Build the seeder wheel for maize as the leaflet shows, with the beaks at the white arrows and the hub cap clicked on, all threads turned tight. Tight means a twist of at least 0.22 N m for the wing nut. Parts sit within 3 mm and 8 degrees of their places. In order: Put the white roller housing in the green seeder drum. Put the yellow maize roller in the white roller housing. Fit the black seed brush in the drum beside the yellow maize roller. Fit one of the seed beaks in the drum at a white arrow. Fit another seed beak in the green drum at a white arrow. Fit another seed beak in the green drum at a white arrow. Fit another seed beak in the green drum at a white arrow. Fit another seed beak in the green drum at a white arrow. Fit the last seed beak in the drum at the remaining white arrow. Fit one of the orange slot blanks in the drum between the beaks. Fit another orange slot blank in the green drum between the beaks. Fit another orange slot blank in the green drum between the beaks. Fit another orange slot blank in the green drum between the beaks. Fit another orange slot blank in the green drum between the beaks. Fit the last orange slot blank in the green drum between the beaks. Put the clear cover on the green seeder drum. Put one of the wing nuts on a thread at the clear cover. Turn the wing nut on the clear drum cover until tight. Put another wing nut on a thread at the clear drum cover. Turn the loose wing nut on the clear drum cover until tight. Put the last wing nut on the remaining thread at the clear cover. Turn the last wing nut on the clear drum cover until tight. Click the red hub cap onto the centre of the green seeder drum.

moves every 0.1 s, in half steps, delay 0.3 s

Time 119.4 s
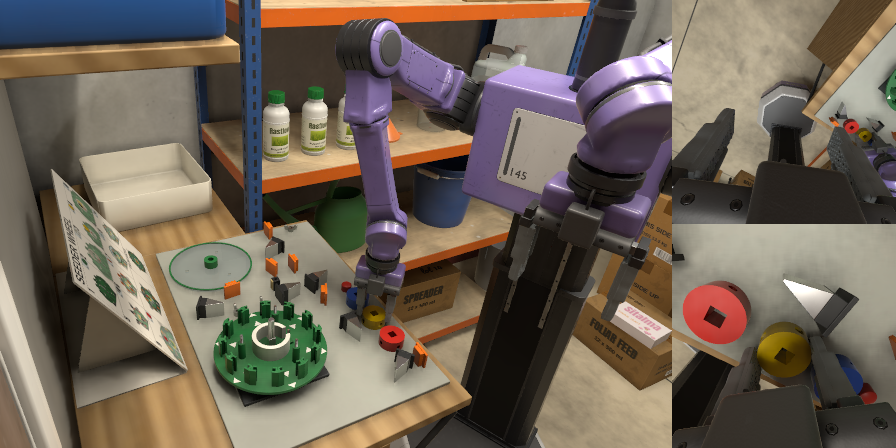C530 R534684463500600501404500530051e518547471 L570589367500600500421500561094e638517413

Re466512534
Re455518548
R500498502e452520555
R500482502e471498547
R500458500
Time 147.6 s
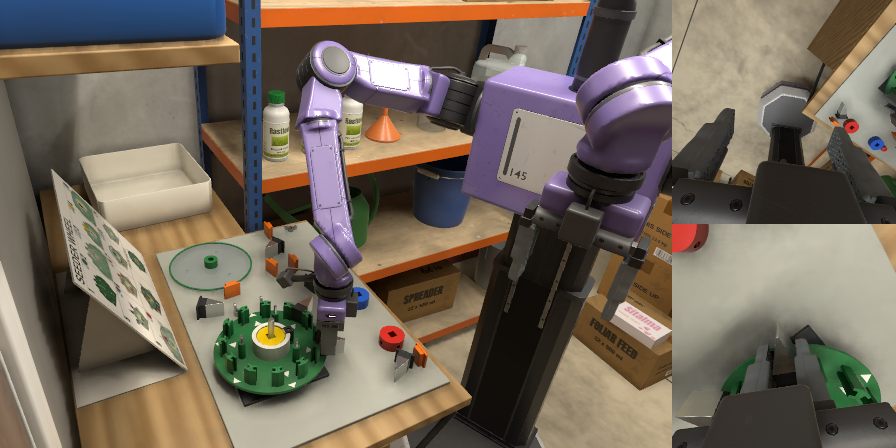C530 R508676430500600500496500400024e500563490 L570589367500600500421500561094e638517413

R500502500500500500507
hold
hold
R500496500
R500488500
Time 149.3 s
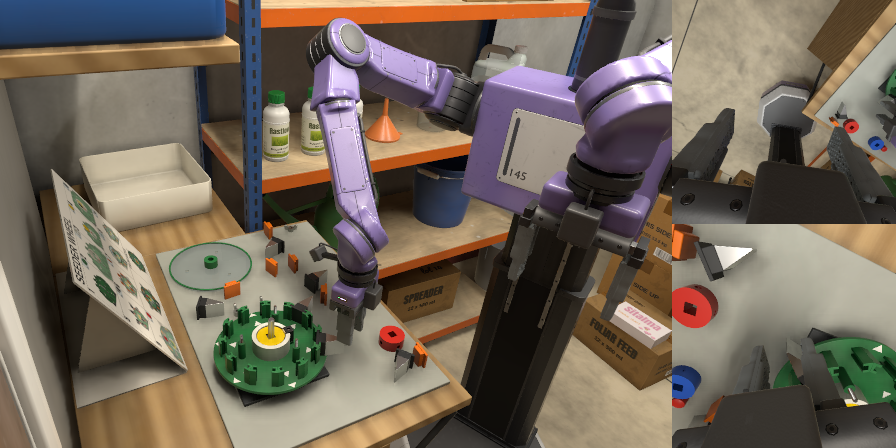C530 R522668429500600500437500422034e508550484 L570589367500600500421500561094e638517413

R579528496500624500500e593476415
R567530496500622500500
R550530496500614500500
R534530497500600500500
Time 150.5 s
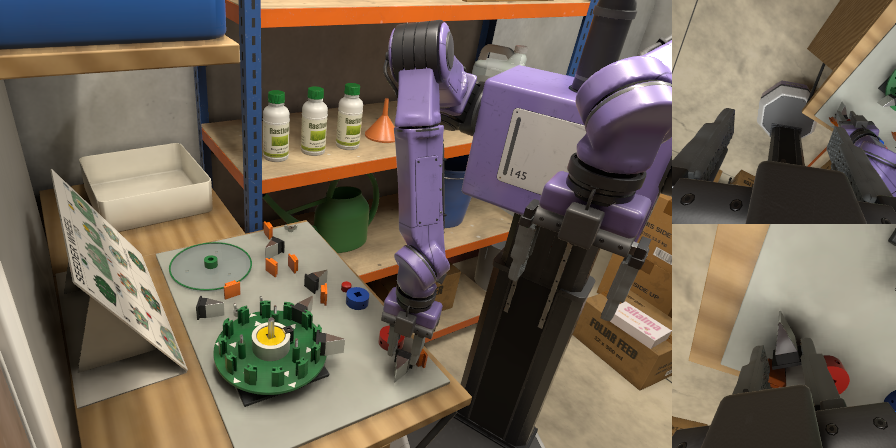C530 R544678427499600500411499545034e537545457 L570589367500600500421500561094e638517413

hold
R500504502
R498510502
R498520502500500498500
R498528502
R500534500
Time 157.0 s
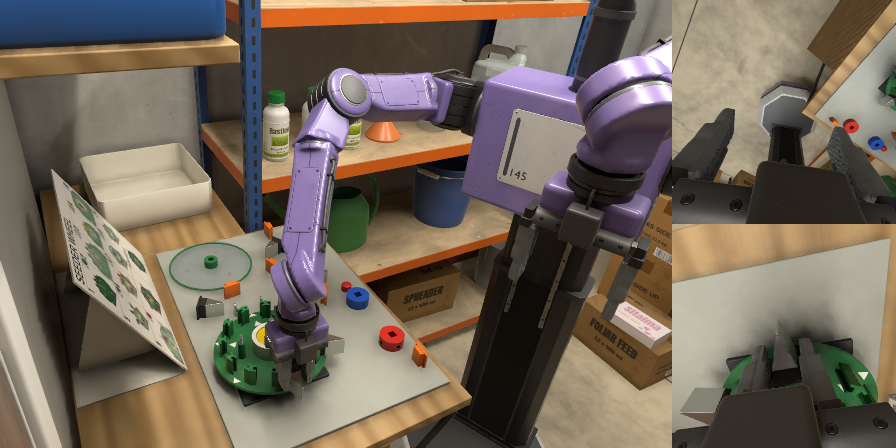C530 R494673407500600500411500454031e507568475 L570589367500600500421500561094e639517413

R410442605502598500503e477448585
R395466622502614500500
R390488627502622500500
R386506630502626500500
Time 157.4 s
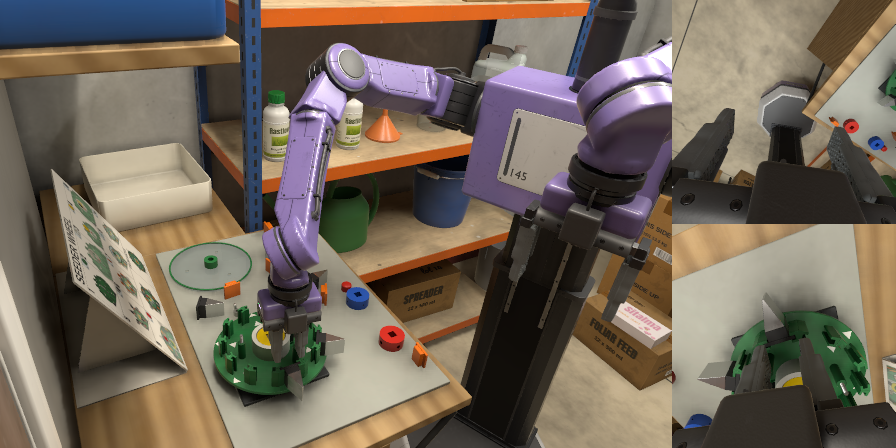C530 R487660415500600499403499477032e504558485 L570589367500600500421500561094e638517413

R388520630500628500500
R388534630500626500500e484512550
R393546623500626500500e481528537
R400560617502626500500e481542526
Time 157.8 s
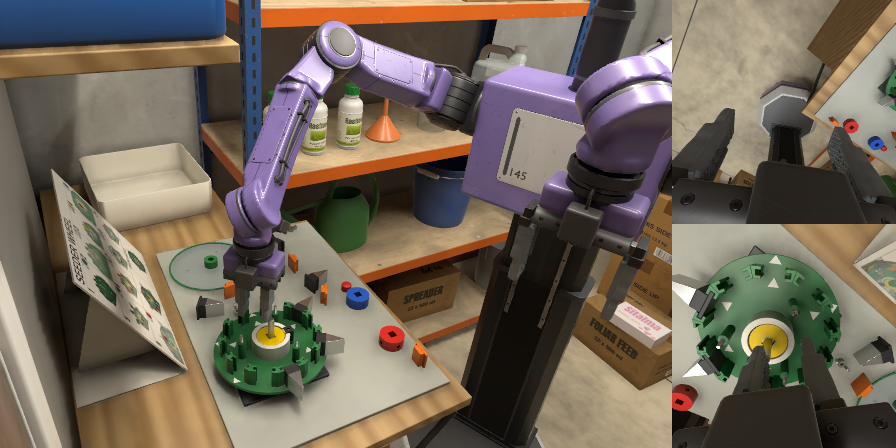C530 R470658435500600500409500542034e501554496 L570589367500600500421500561094e638517413

R415570600502618500500
R434574577500602502500
R455568550500576502500
R475554528500548502500
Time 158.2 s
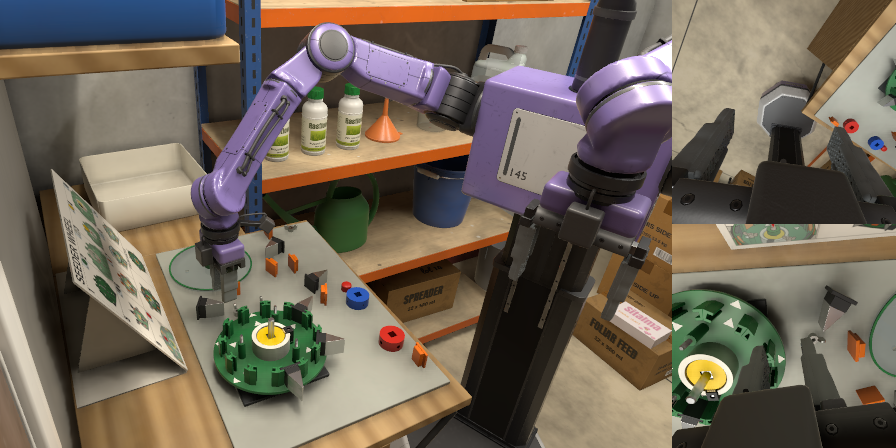C530 R453665454501600500458500591034e498560501 L570588367500600500421500561094e639517413

R488536513500524502500
hold
R500508502
hold
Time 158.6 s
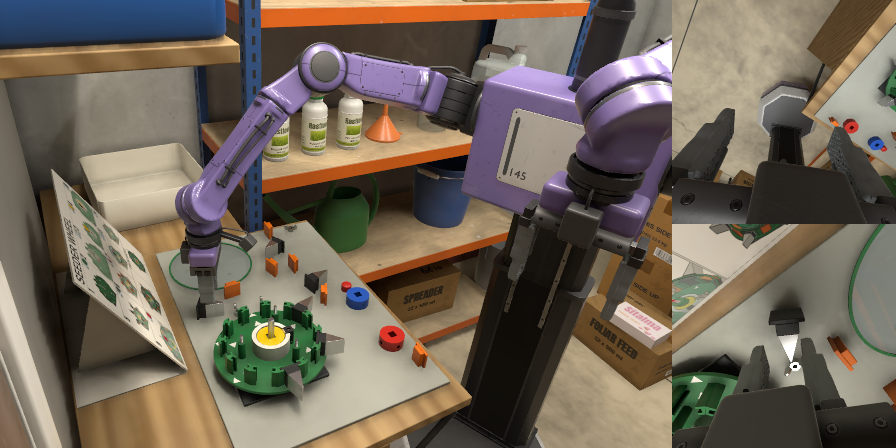C530 R446676462501600500498500600034e497567500 L570589367500600500421500561094e639517413

hold
hold
R500504500
R502508500500502500500
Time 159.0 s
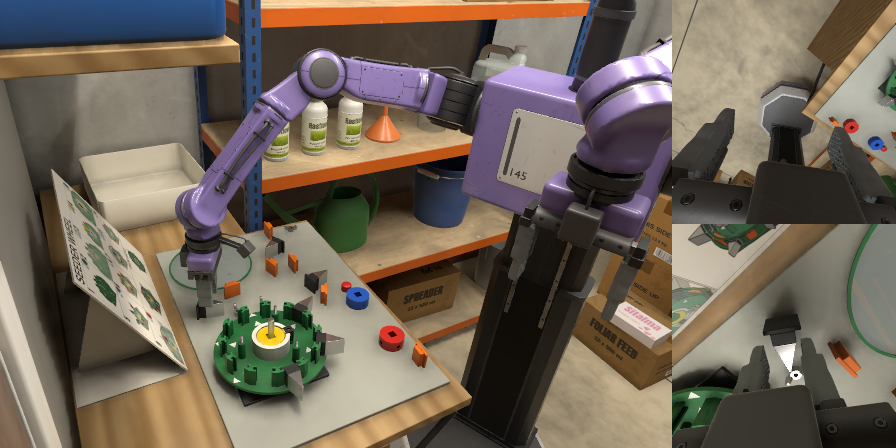C530 R445678462500600500500500600034e497567499 L570589367500600500421500561094e638517413

R502518500
R502526502
R500534502500502500500
R500534500
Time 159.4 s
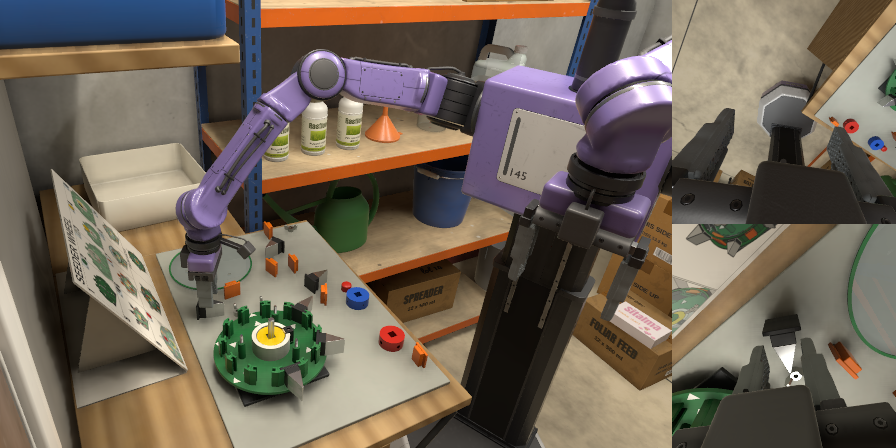C530 R445679462500600500501500600034e497568499 L570589367500600500421500561094e638517413

R500530500
R500522500
hold
R500506500500500500466
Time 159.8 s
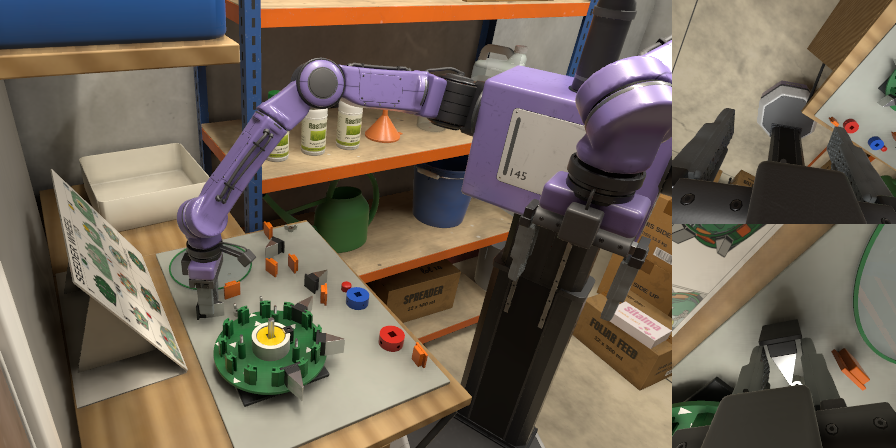C530 R446684463500600500502500600034e497572498 L570589367500600500421500561094e638517413

hold
R500500500
hold
R500498500500498500500
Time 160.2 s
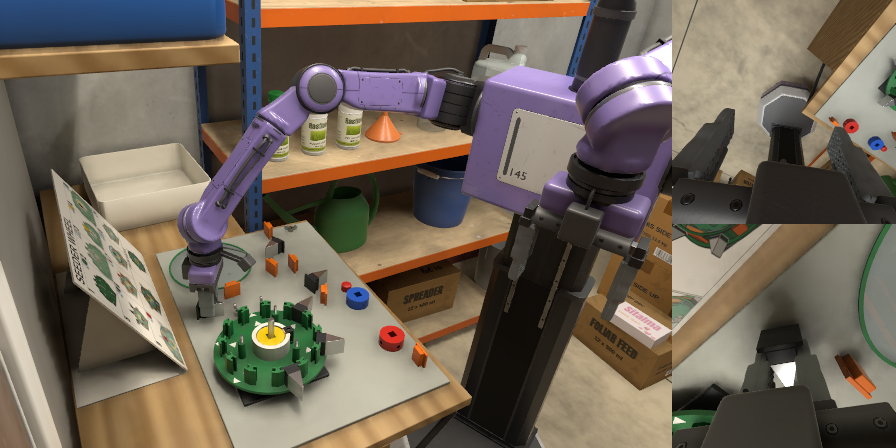C530 R446685463500600500502500600024e496573497 L570589367500600500421500561094e638517413

R500494500500486500500
R502486500500470500500
R504470499500442500500
R508456498500414500500
R513436495500392500500e496464548
R523424493500380500500e499454555
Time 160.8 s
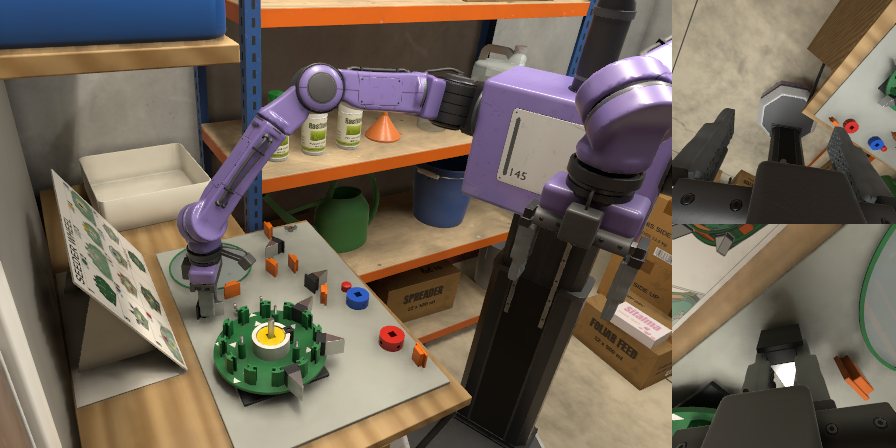C530 R445684463500600500493500600024e496572498 L570589367500600500421500561094e638517413

R540416487500376498500e503450561
R556418484502374500500
R569430479502374500500
R577446478502374500500
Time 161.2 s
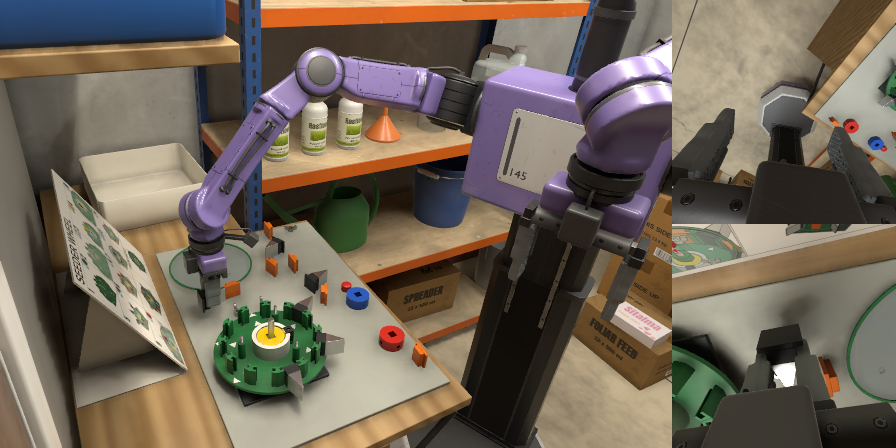C530 R448675462500600500439500580024e496565507 L570589367500600500421500561094e638517413

R577468478502374498500e504486540
R571486479500376498500e499504535
R556504484500388498500
R542514487500406500500
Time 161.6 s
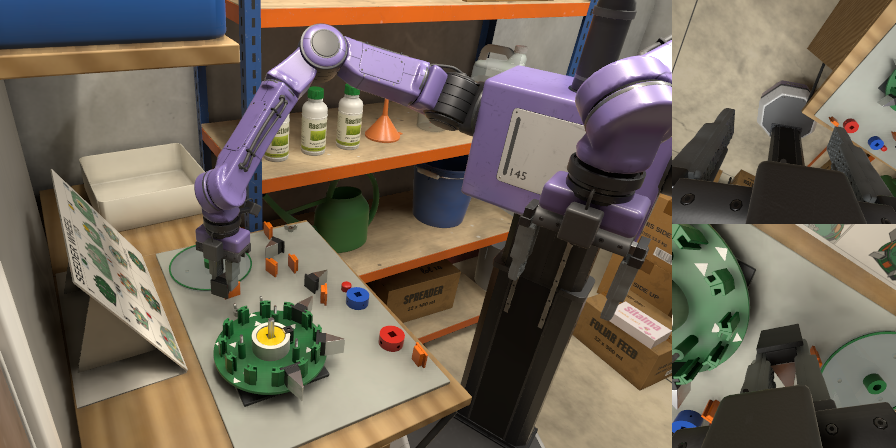C530 R458664459499600500403499522024e498558514 L570589367500600500421500561094e638517413

R527518492500436500500
R515516495500464500500
hold
hold
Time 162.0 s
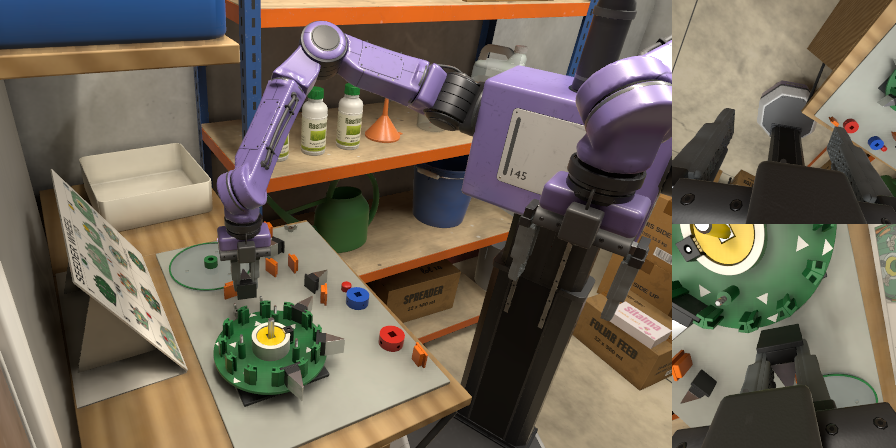C530 R467664456500600500407500463024e497560517 L570589367500600500421500561094e638517413

hold
hold
R500502500
R502506500
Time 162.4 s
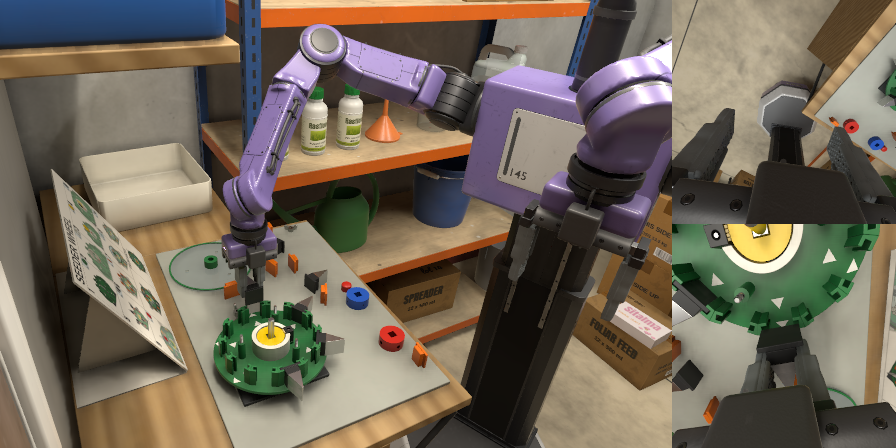C530 R468666456500600500412500453024e497561517 L570589367500600500421500561094e638517413

R502508500
R502510500
R500510500
R500512500
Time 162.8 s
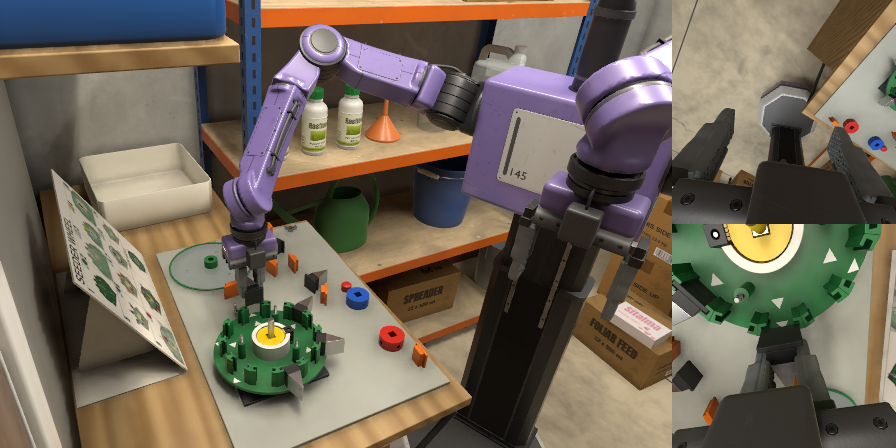C530 R469667456500600500411500454024e497561517 L570589367500600500421500561094e638517413

R500514500
R500516500
R500520500
R500526500
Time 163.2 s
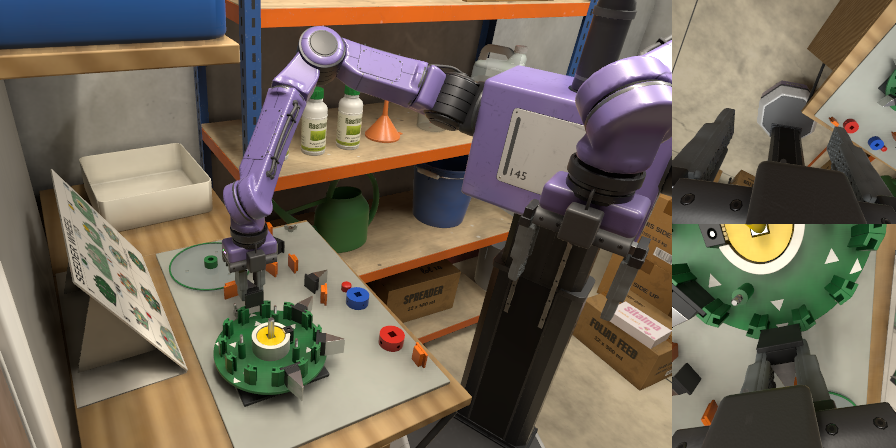C530 R468669456500600500411500454024e497562516 L570589367500600500421500561094e638517413

R502532500
R502534500
R500530500
R500522500
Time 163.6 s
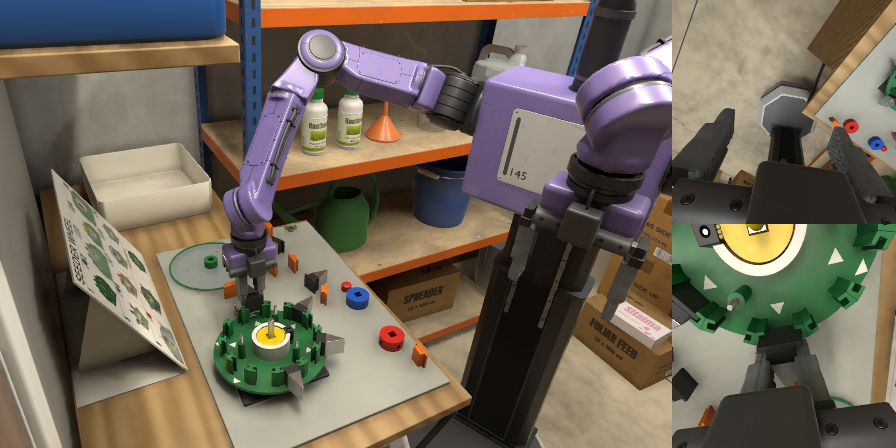C530 R468673456500600501411500454024e496564514 L570589367500600500421500561094e638517413

hold
hold
hold
R500502500500500500500
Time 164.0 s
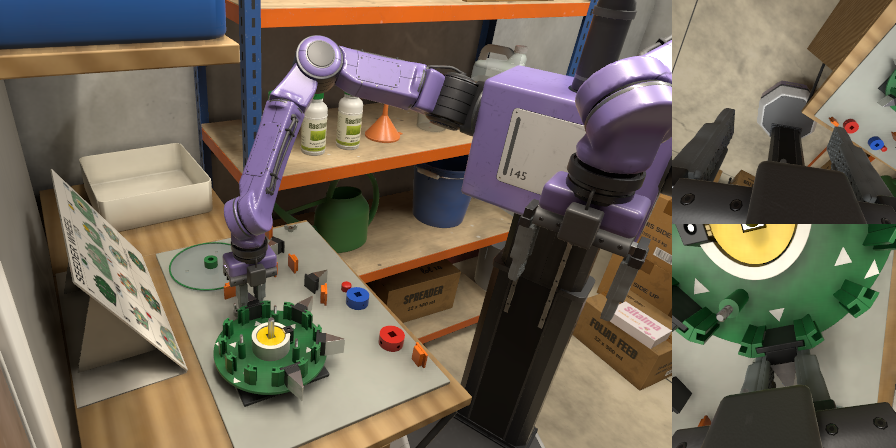C530 R469676456500600500411500454024e496566512 L570589367500600500421500561094e638517413

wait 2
R500504500500500500510
R500504500500500500507
R500502500
hold
R500494502
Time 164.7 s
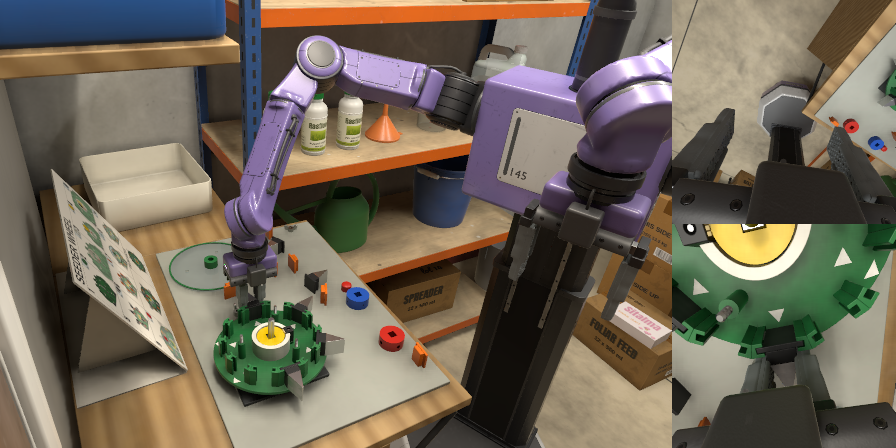C530 R469677456500600500411500454034e496566512 L570589367500600500421500561094e638517413

R500486502
R500474500e501492516
R502458500e505482522
R509448506500508500500e507476533
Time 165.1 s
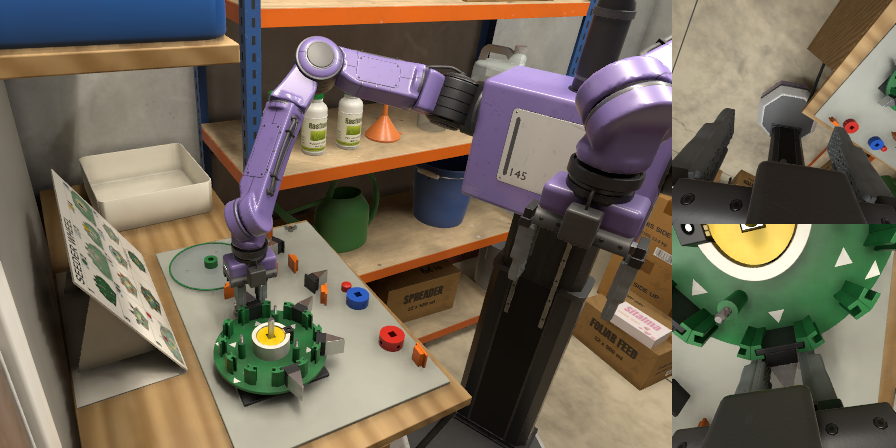C530 R468677456500600500411500454031e496565512 L570589367500600500421500561094e638517413

R521444522500520500500
R544454546500544500503
R571472575500570500500
R594494599502594500500e528456584
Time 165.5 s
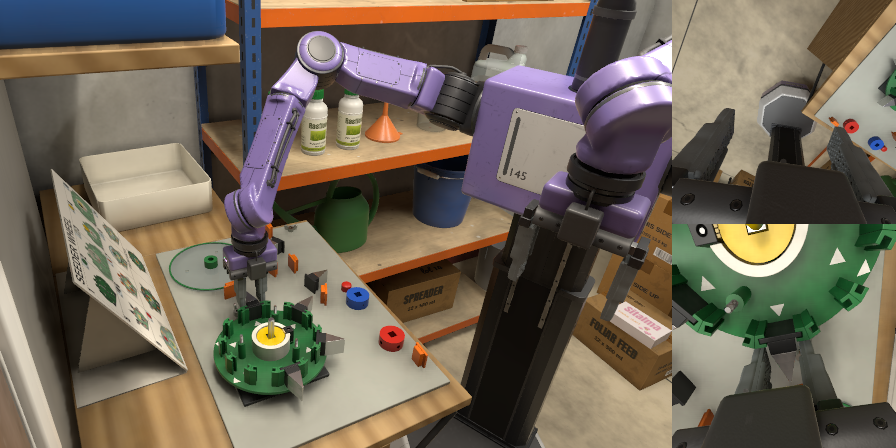C530 R469670456500600500411499455031e497562517 L570589367500600500421500561094e638517413

R607514612502610498500e532454573
R612528615500620498500e533450550
R607538612500622498500e530442518
R597542600500616498500e523450493
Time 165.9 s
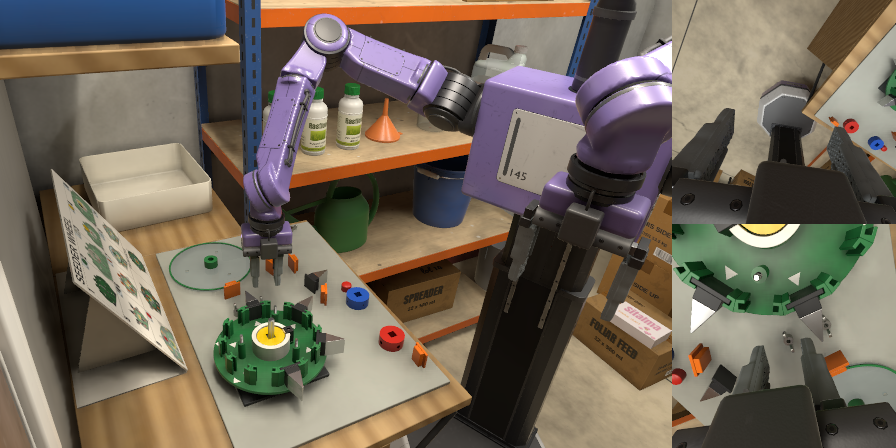C530 R479666468499600500400499491034e501555530 L570589367500600500421500561094e638517413

R581544583502602498500e512466481
R562540563502578498500
R541534540502550498500
R523524524500526498500
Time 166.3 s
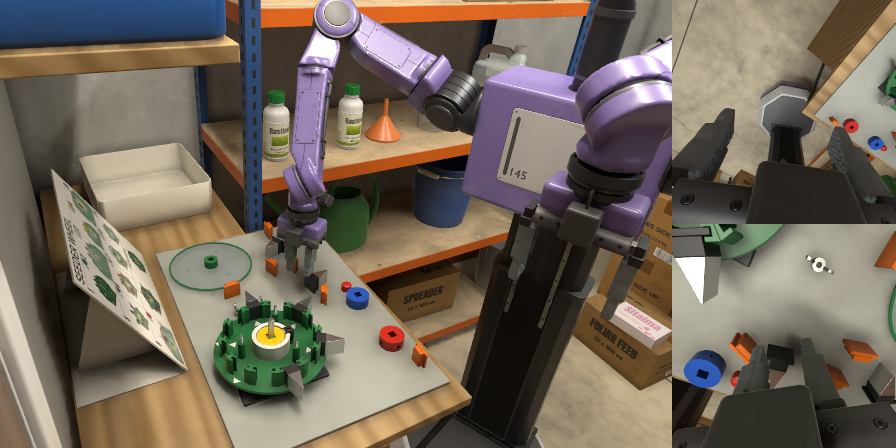C530 R496672485499600499415499553034e505547531 L570589367500600500421500561094e638517413

hold
hold
R502502502
hold
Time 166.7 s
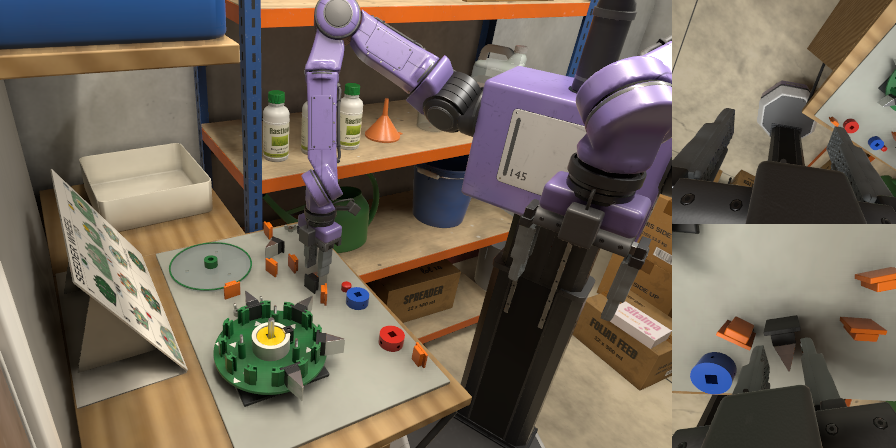C530 R502677491500600500433500575034e504547529 L570589367500600500421500561094e639517413

hold
R500504500
R500510500500502500500
R498518500
R498528498
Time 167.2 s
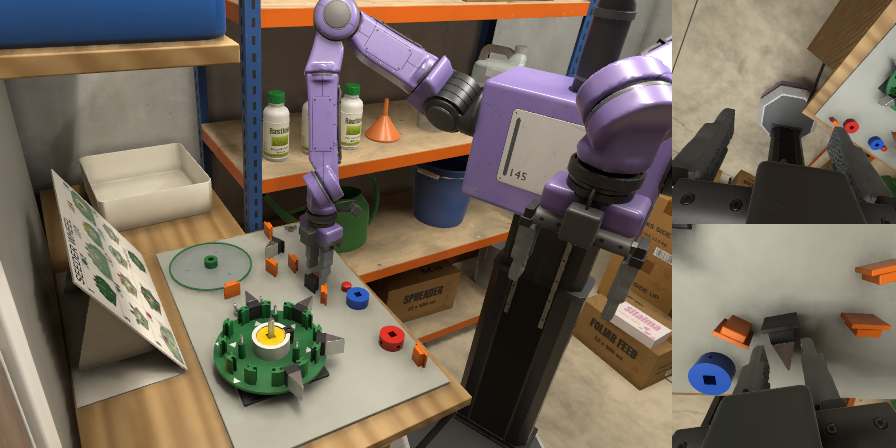C530 R502677492500600500434500575034e504547530 L570589367500600500421500561094e639517413

R498534500
R500536500
R500530500
R500520500
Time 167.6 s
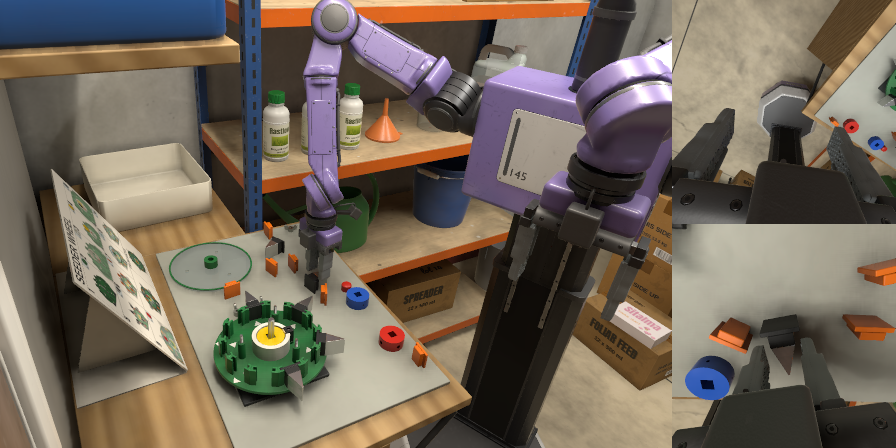C530 R502681492500600500435500576034e502551529 L570589367500600500421500561094e639517413

hold
R502504500500500502466
R500502500
hold
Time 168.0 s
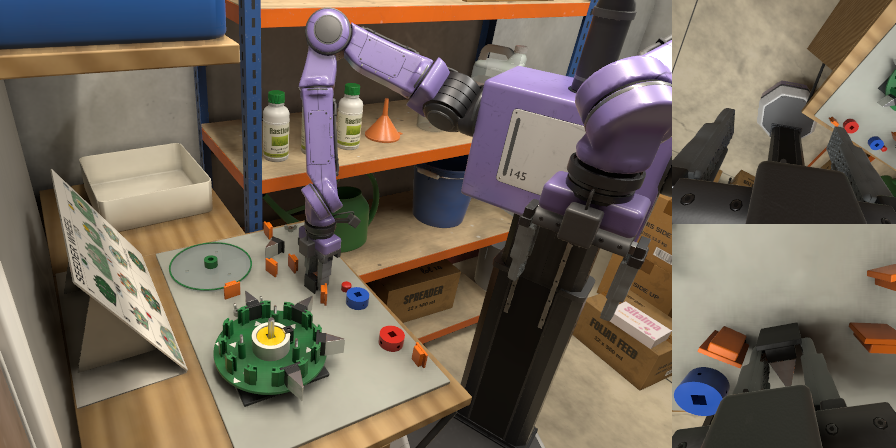C530 R502685492500600500435500576034e501555530 L570589367500600500421500561094e639517413

hold
R500498500
R500480500e507482503
R500458498500498500500e516458499
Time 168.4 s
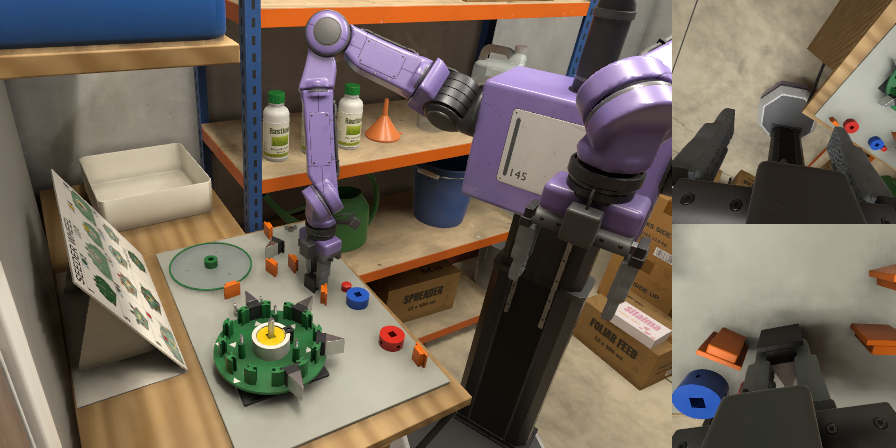C530 R502685492499600500435500576024e501556530 L570589367500600500421500561094e639517413

R496424493500488500500e532428495
R491400486502472500500e546410496
R474386465502442500500e551412500
R456386444502416500500e544432503
R434402418502392498500e517478511
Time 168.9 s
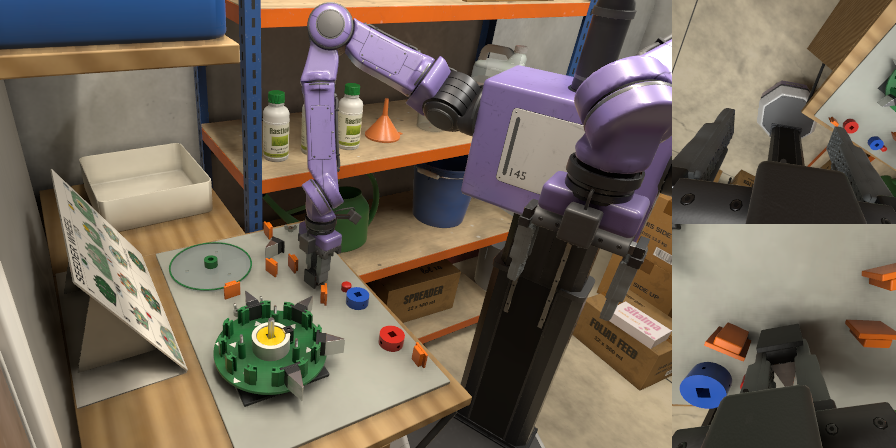C530 R502678491499600500432500574024e505546529 L570589367500600500421500561094e638517413

R418422401500380498500e488522513
R409448386500376498500e464558502
R404468381500374498500e452574477
R401484378500374500500e448578448
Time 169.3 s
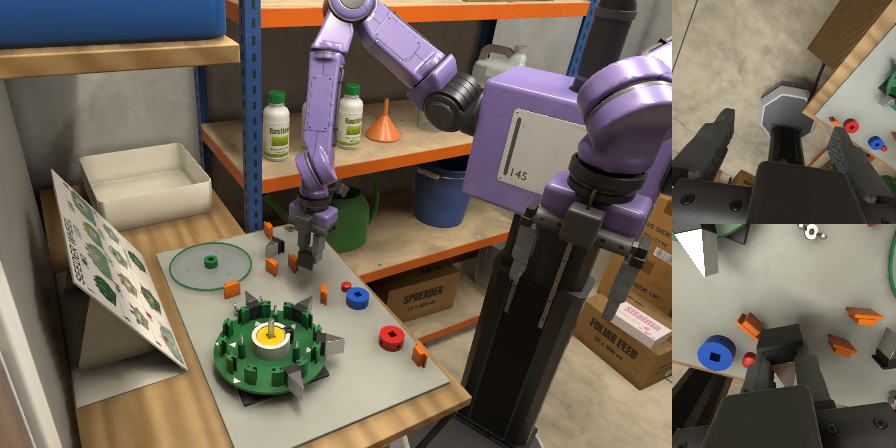C530 R495661482499600501407499537024e509540530 L570588367500600500421500561094e638517413

R399498378500374500500
R401510378498376500500
R401520378498376500500
R408530382496374501500
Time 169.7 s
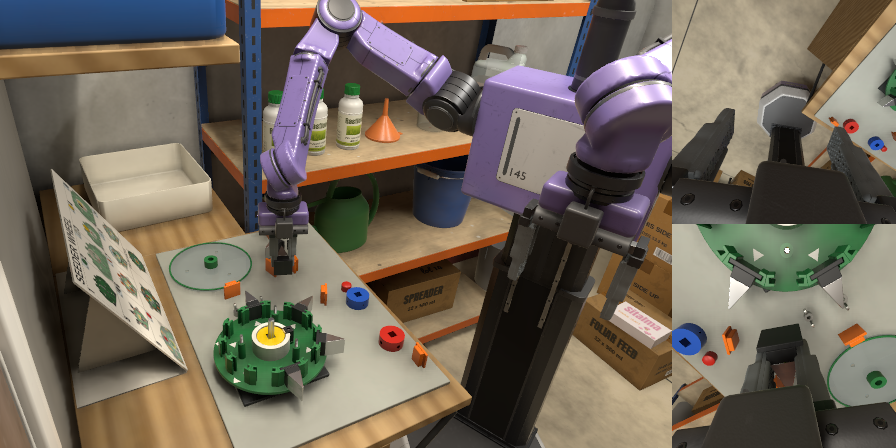C530 R479656464500600501405501469024e501551524 L570589367500600500421500561094e639517413

R414536391496376501500
R430540408496388501500
R444538426498408500500
R463534449498436500500
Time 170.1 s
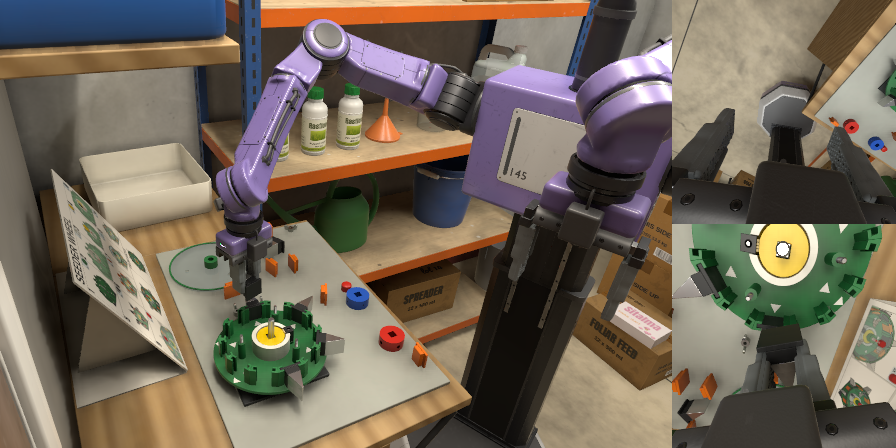C530 R464659445500600502446502416024e497563506 L570589367500600500421500561094e638517413

R477526468498464502500
R488518484498484502500
hold
hold
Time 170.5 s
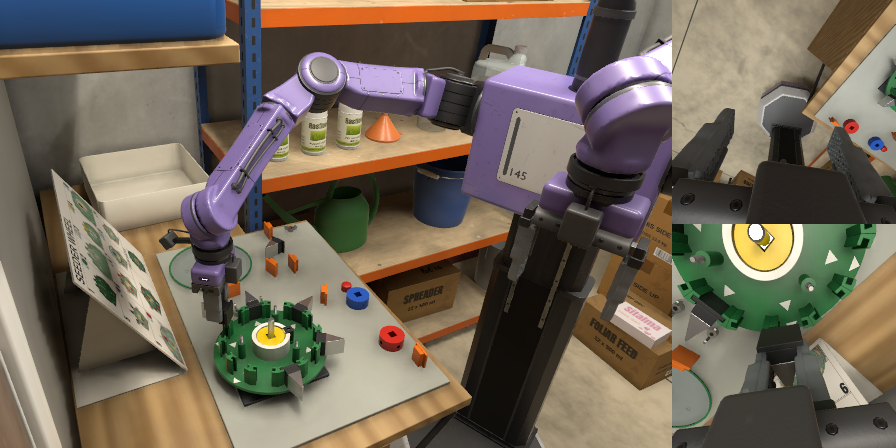C530 R455665434501600501492501400024e497573495 L570589367500600500421500561094e638517413

hold
hold
R500502502
R500504502
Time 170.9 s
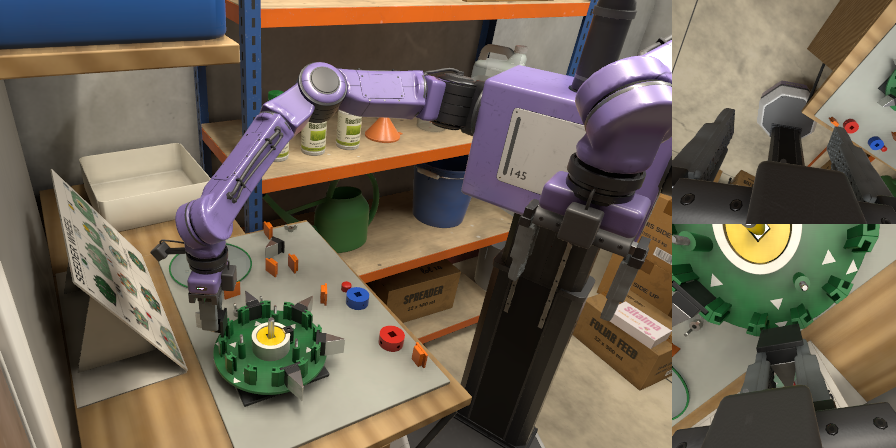C530 R454666432500600500496500400024e497574493 L570589367500600500421500561094e638517413

R500506502
R500508502
R500510502
R500514500
R500514500
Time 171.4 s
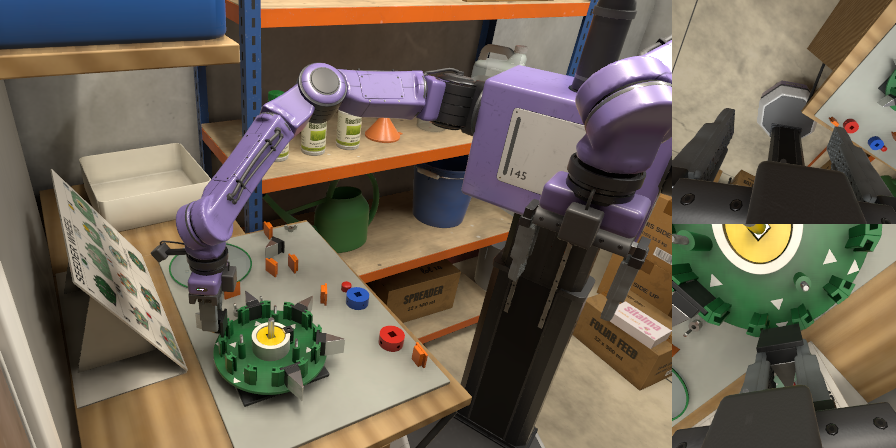C530 R454667432500600500496500400024e497574493 L570589367500600500421500561094e638517413

R500514500
R500520500
R500528500
R500534500
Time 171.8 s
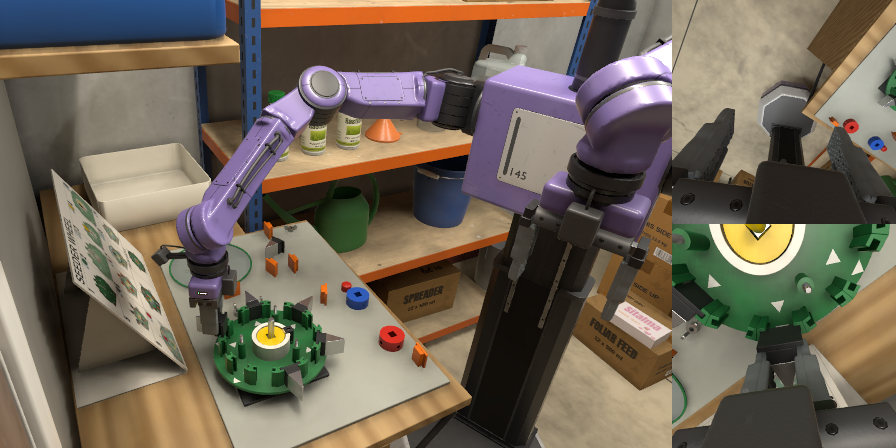C530 R454669432500600500496500400024e497575493 L570589367500600500421500561094e638517413

R500534500
R500528500
R500520500
R500512500
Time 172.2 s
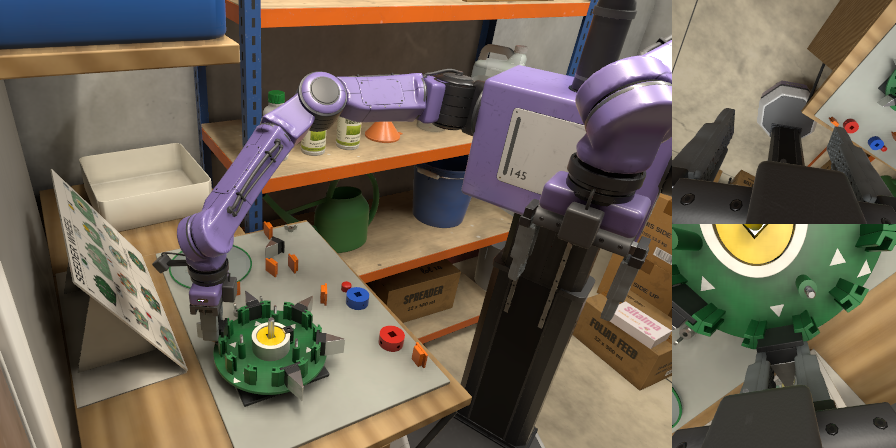C530 R454674433500600501496501400024e498578491 L570589367500600500421500561094e638517413

hold
hold
hold
hold
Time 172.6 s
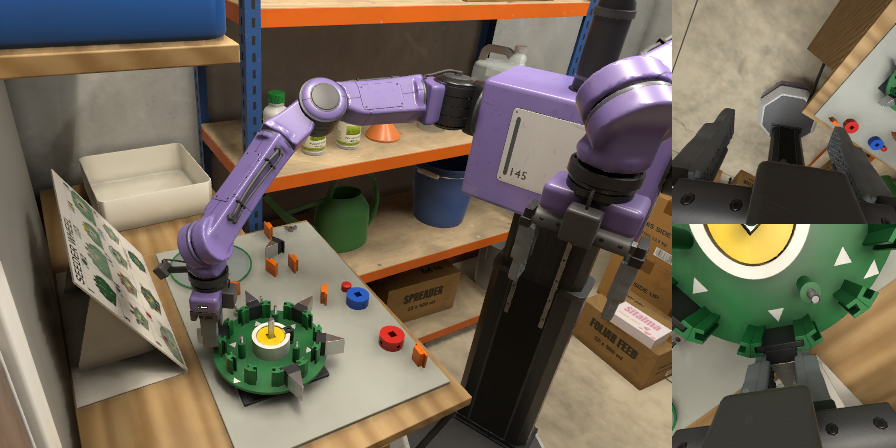C530 R454676432500600500496500400024e498580490 L570588367500600500421500561094e638517413

R500504500500500500510
R500504500500500500507
hold
hold
R502494500
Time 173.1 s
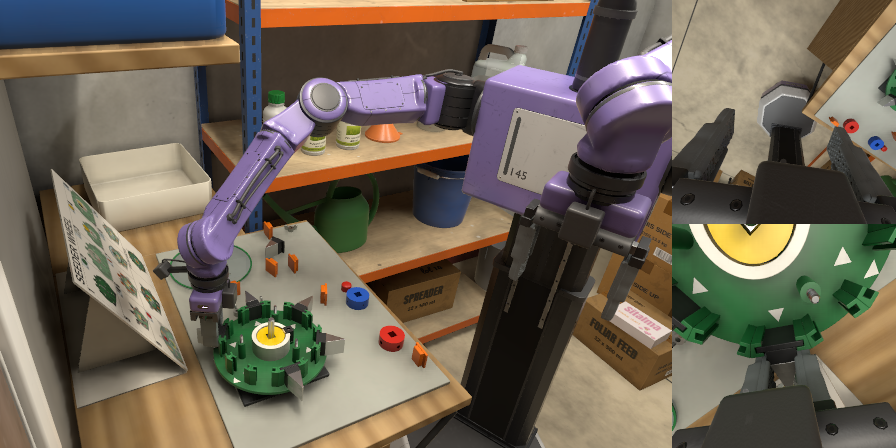C530 R454677433500600500496500400031e498580490 L570589367500600500421500561094e638517413

R502486500
R502474500e497486515
R500460500e495480517
R502450512500506500500
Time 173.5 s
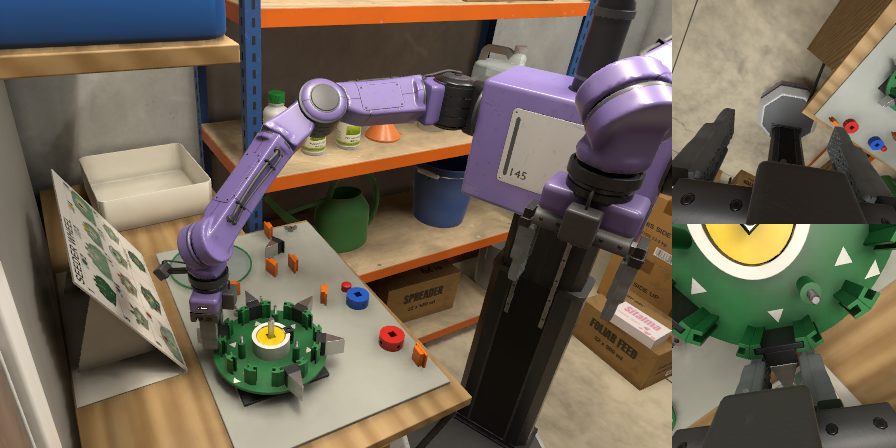C530 R454676432500600500496500400031e498580491 L570589367500600500421500561094e638517413

R507448531500516500500
R514456567500538500500
R520468604500564500500
R527482637500586500503
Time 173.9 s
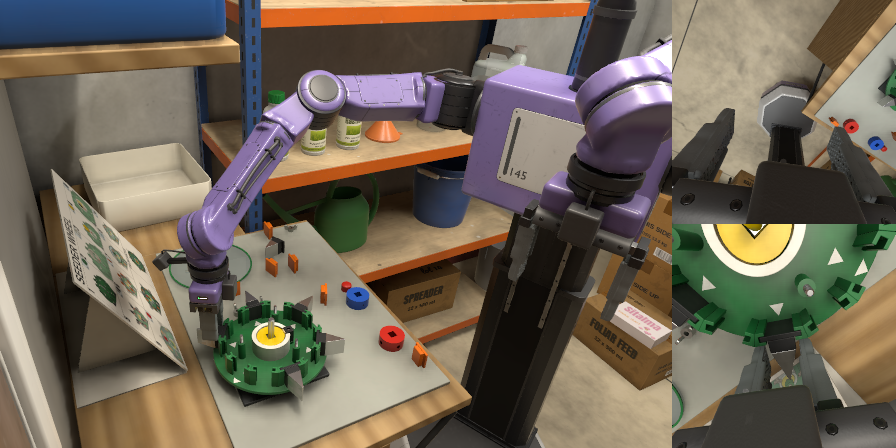C530 R454670434500600500494500400031e497575495 L570589367500600500421500561094e638517413

R533494657500600498500e504456646
R538504664500608498500e514472652
R541510665500610498500e523494657
R539514657502608498500e532512653
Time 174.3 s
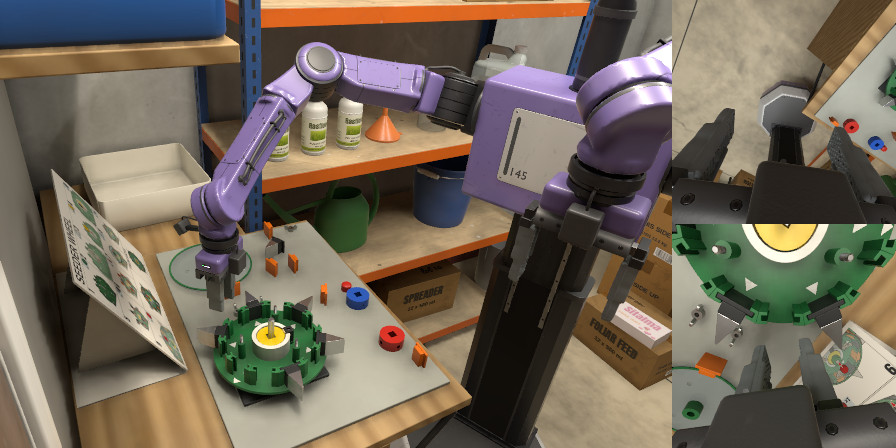C530 R457665452499600500455499410034e496566513 L570589367500600500421500561094e638517413

R538518643502598498500e539516637
R537522627501590496500e538490594
R537524629501592496500e535434540
R536526642502600498500e532390489
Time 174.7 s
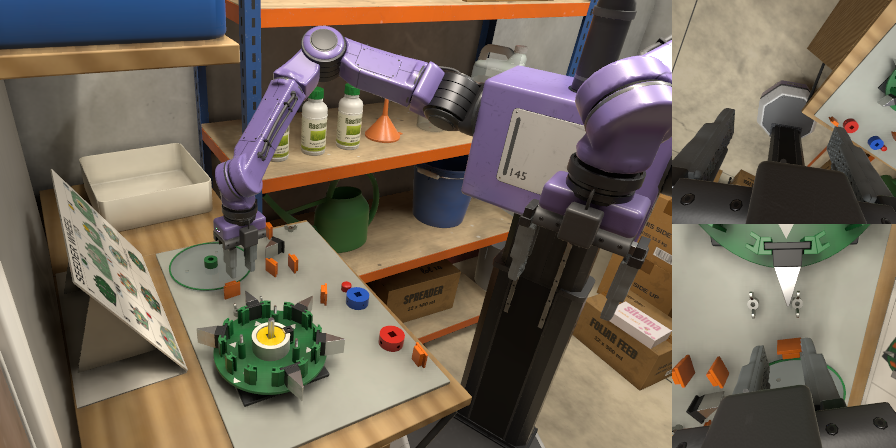C530 R462667478499600500413499450034e500566538 L570589367500600500421500561094e638517413

R532526655502608500500e528380457
R529526657502612500500e521400443
R523524640502602502500e512436449
R519526619502586502500e506466468
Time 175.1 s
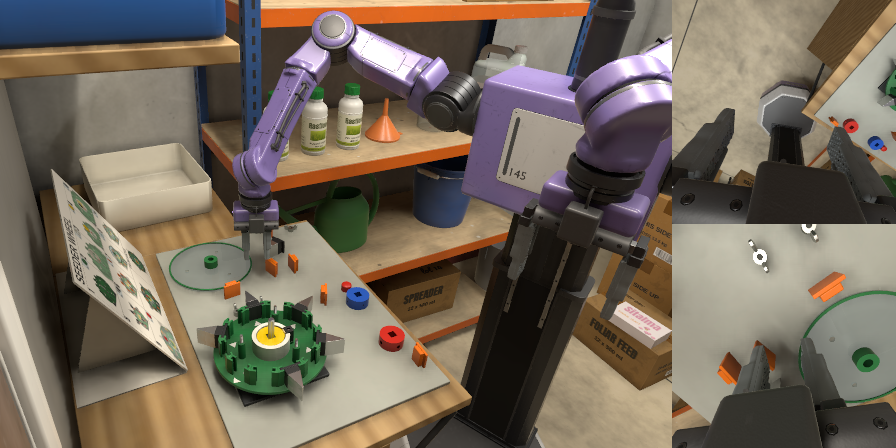C530 R469671498501600499400501500034e505553541 L570589367500600500421500561094e638517413

R512526585502560502500
R510524555502536500500
R506516529
hold
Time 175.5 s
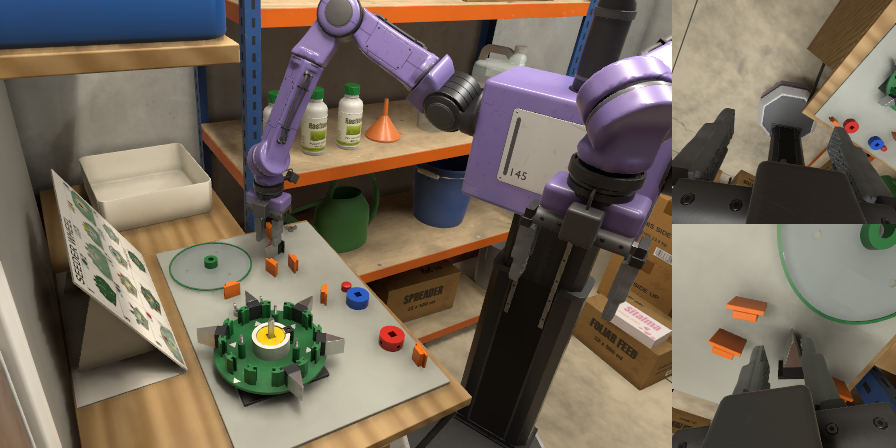C530 R472675518500600500413500548034e507546535 L570589367500600500421500561094e638517413

hold
hold
R500500500
hold
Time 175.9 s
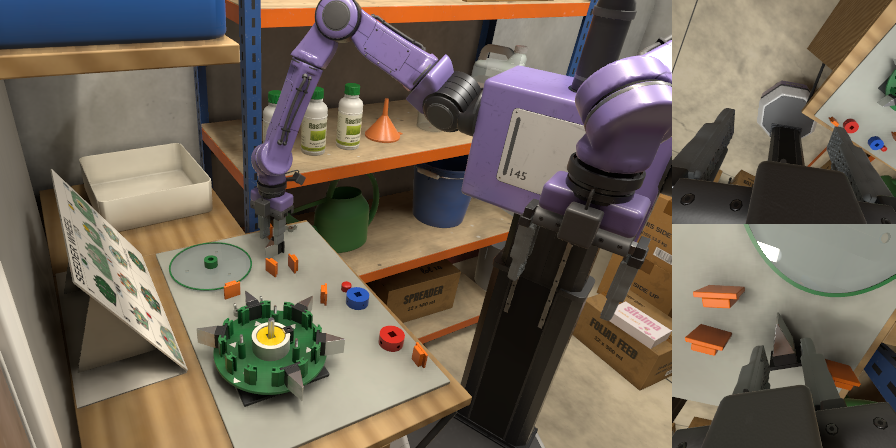C530 R473677522500600500416500555034e506547535 L570589367500600500421500561094e638517413

R500502500
R502504500498502500500
R502512500
R502520500
R502530500500502500500
R502534500
